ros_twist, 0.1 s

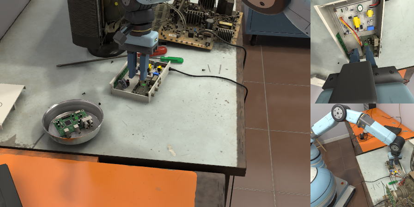R 367 -792 807, 13 10 -99, -53 85 2, 22. Camera 985 89 1547, -48 -62 -62, -79 61 0

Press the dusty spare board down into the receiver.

twist: {linear: {x: 0.000, y: 0.024, z: 0.164}, angular: {x: 0.00, y: 0.00, z: 0.00}}
gripper: {position: 0.037}
